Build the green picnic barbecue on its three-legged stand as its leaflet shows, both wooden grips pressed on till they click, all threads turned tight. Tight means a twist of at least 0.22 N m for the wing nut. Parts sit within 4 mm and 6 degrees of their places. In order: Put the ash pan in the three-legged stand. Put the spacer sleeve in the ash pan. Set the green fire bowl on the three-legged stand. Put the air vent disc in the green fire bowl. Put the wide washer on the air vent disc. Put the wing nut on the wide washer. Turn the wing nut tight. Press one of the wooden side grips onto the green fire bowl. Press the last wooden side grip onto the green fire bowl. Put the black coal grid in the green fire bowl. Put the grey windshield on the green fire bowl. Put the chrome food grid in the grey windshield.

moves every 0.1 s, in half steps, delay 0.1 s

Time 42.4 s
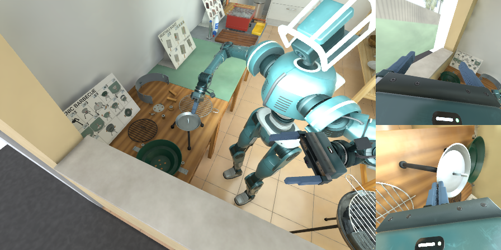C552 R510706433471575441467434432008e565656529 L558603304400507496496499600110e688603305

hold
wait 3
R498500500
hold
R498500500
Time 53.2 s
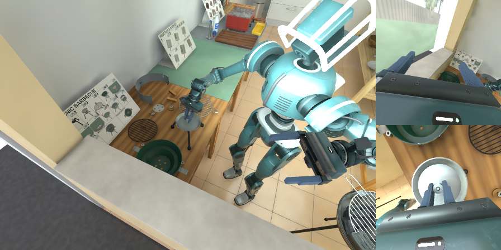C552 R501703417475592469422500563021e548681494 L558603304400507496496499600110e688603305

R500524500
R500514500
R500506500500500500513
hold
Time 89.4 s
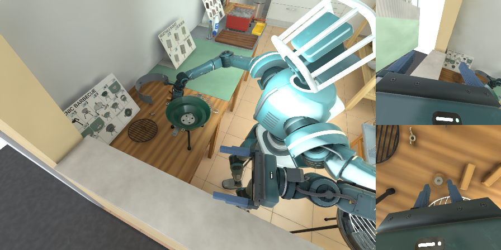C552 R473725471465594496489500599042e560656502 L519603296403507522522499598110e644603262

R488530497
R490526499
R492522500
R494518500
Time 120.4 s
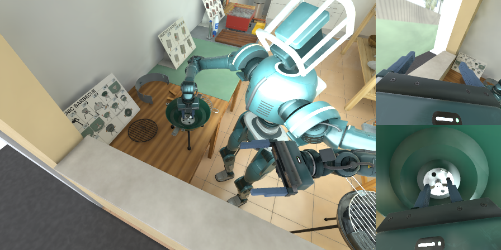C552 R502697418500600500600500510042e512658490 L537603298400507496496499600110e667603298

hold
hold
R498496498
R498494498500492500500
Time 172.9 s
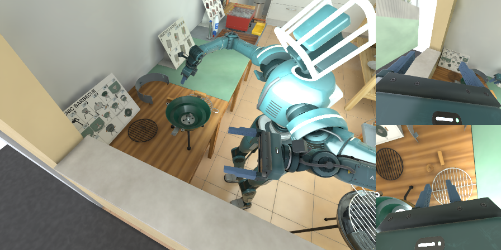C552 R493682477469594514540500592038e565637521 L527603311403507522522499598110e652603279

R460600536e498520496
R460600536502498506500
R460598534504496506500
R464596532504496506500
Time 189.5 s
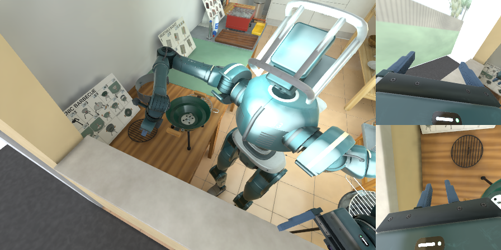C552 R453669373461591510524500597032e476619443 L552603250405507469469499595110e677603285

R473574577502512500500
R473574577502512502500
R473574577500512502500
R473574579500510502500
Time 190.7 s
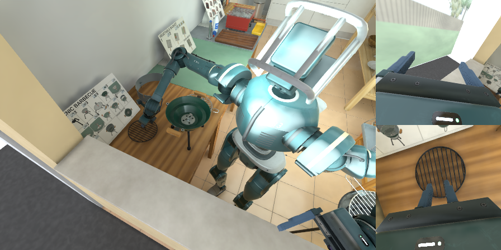C552 R436715420463591520546500589029e491633467 L552603250405507469469499595110e677603285

hold
R500500500
hold
hold
R490522503
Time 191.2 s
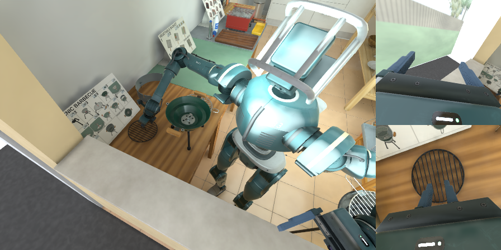C552 R436718422463591520547500588029e492633468 L552603250405507469469499595110e677603285

R479544509e479502481
R475558513
R473556510
R481550511
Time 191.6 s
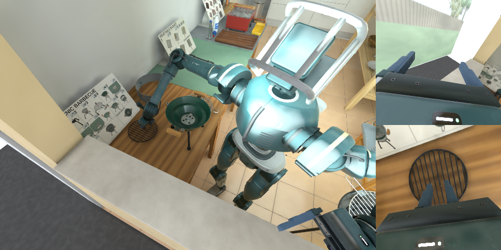C552 R432725424463591520547500588029e488634464 L552603250405507469469499595110e677603286

R485536509
R492518506
hold
hold
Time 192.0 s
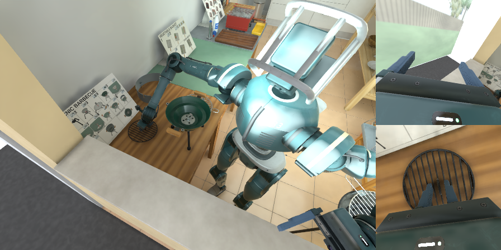C552 R429734426463591520548500588029e485636461 L552603250405507469469499595110e677603286

hold
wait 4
R500498500500500500471
hold
hold
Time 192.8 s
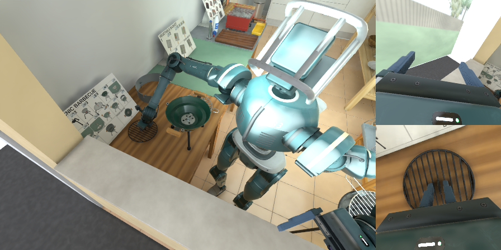C552 R429733425463591520547500588020e486636461 L552603250405507469469499595110e677603286

hold
hold
hold
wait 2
R500478498
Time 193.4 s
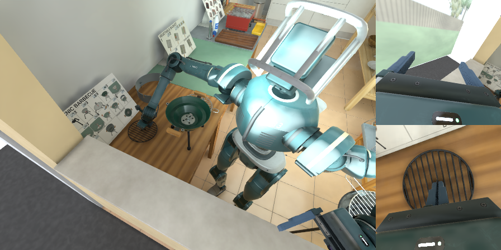C552 R429733426463591520547500588003e486636461 L552603250405507469469499595110e677603286

R500452498
R500426500
R502410500
R502404500
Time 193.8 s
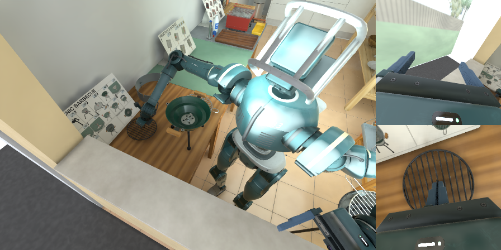C552 R429725425463591520547500588003e488634464 L552603250405507469469499595110e677603286

R500406500
R500424500
R500446500
R500472500
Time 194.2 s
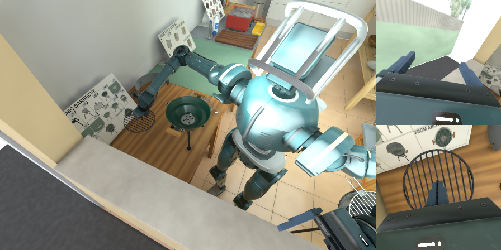C552 R429706425463591520547500588003e494631470 L552603250405507469469499595110e677603286

R498488500500500500500
hold
hold
hold
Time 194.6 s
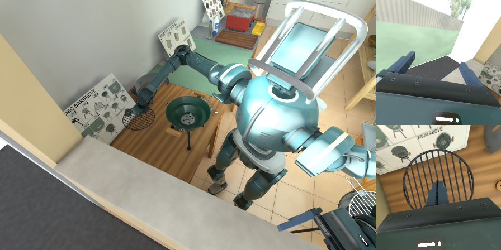C552 R429702425463591520547500588003e495631471 L552603250405507469469499595110e677603286

B495496495
B486490487
B476483478
B467477471
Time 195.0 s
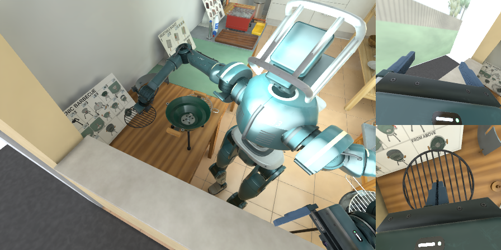C552 R431702433463591521549500587003e497631475 L550604254404507472471499596110e676603287

B460472465
B455469460
B453467458
B453468458
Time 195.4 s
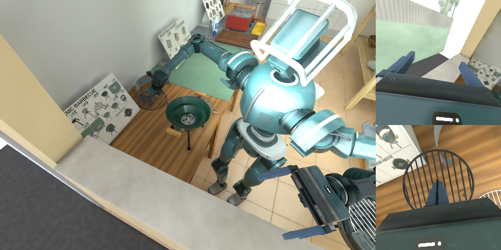C552 R446702470466591525558500581003e515631502 L546603280402507482482499598110e675603297

B456470460
B461473465
R500498496 B468477471
B477483479
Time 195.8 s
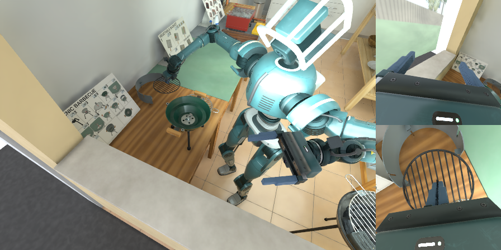C552 R466702506469591528567500574003e539631531 L544603306400507493493500600110e673603309

B487491487
B495497495
hold
hold
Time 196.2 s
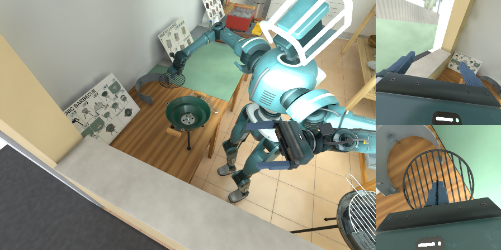C552 R473702515470591529569500572003e549631541 L544603313400507496496499600110e673604313

hold
hold
hold
hold
R505472488500498500500
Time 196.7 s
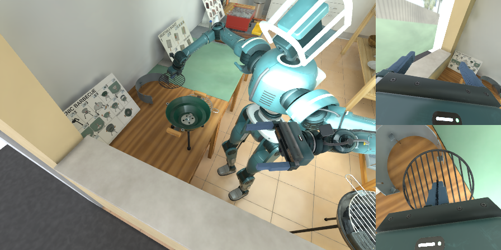C552 R473702515470591529569500572003e548631541 L544603313400507496496499600110e673603313

R507444476500496500500
R510418465500494500500
R513406457500492500500
R515404447500492500500
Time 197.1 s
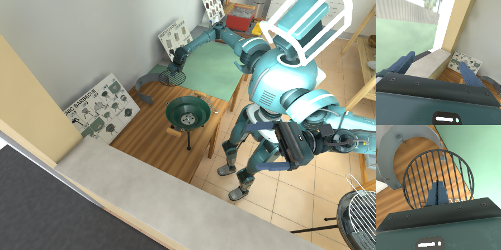C552 R474692511469591528567500574003e549630541 L544603313400507496496499600110e673603313

R518408437500492500500
R521422423500492500500
R526440409500490500500
R528462398500490500500
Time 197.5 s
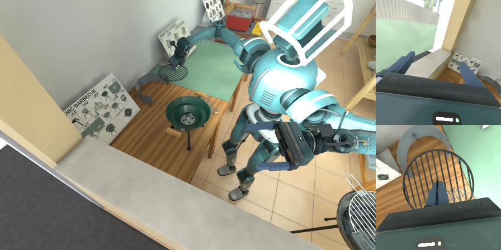C552 R478674498467591526563500578003e546628540 L544603313400507496496499600110e673603313

R531478392500490500500e442476460
R533492390500492500500e437474452
R533496392500492500500e435476444
R533500390498492500500e434482436
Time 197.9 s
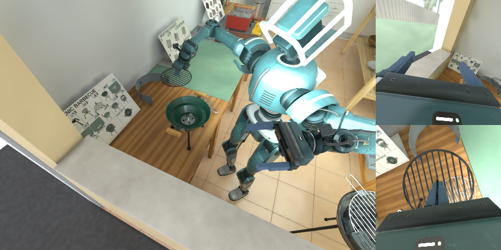C552 R484668476465590525557500582003e534624531 L544603313400507496496499600110e673604313

R531498390498490500500e434480424
R531500390500490500500e437478420
R533502392500492500500
R533508392500492500500
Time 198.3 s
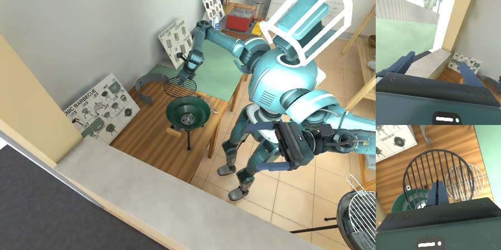C552 R491668453464591522552500586003e520619516 L544603313400507496496499600110e673603313

R532516394500492500500
R530528398498490500500
R528536405498490500500
R522536427
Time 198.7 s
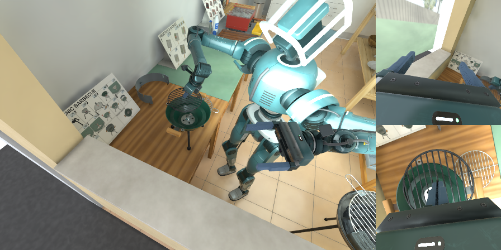C552 R498672431463591520547500588003e509619495 L544603313400507496496499600110e673603313

R515528451500496500500
R508516474
hold
hold
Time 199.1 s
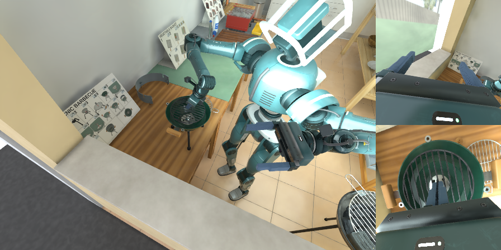C552 R502678419462591519544499590003e506622482 L544603313400507496496499600110e673603313

hold
hold
R500520502500500502500e500500500
R502540504e498516502
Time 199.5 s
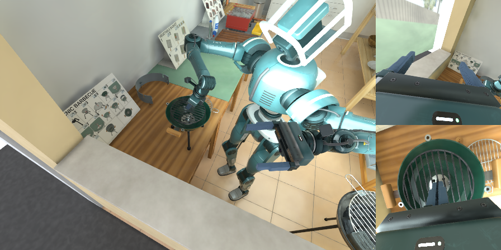C552 R502678419462591519544500590003e506622482 L544603313400507496496499600110e673603313

R502544504500500502500e498522500
R502536504500502502500e498520500
R502528502e498514500
R502522500e500508498 Le500498502
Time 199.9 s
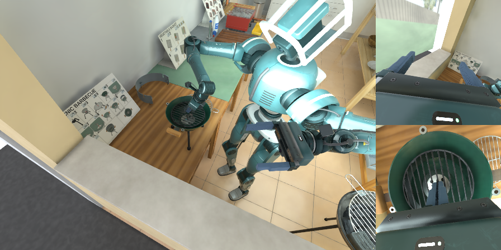C552 R502687420461590519544500590003e506626482 L544603313400507496496499600110e673604313

hold
R500504500500500500514
hold
hold
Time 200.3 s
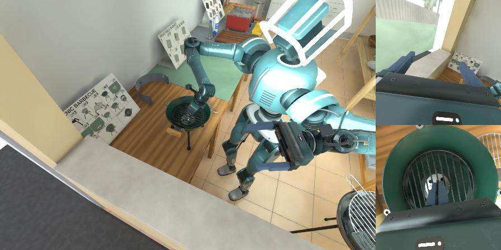C552 R502690420461590519544501590009e506627482 L544603313400507496496499600110e673603313

hold
hold
hold
R508478498
R514456501
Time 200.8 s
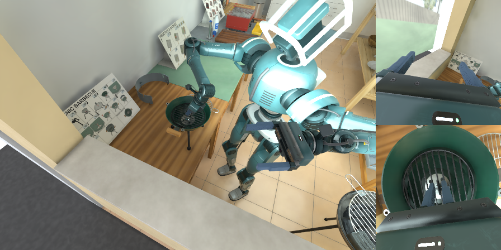C552 R503690420461590519544500590017e506627482 L544603313400507496496499600110e673603313

R505446522500498500500
R487450551500496500503
R469456578500494500500
R460464594500492500500
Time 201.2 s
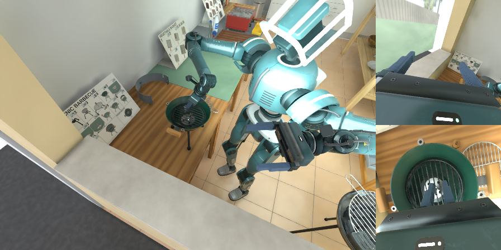C552 R502679427461590518542501591020e507622488 L544603313400507496496499600110e673603313

R456476600500492500500
R456488600502494500500
R454504601502494500500e562510600
R454516601502494500503e567514592
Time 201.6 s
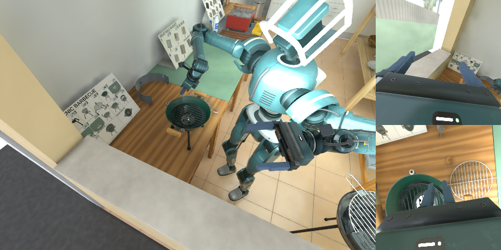C552 R493675448460590516537500593020e517622512 L544603313400507496496499600110e673603313

R456524602500494500500e571518582
R456530600500492500500
R456532598502492502500
R458532598502494500500
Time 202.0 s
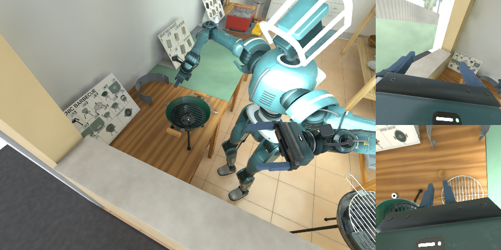C552 R483680469459590513532501595023e532625530 L544603313400507496496499600110e673603313

R458530600502494500500
R456530600500492502503
R456530600500492502500
R456532598500494500500
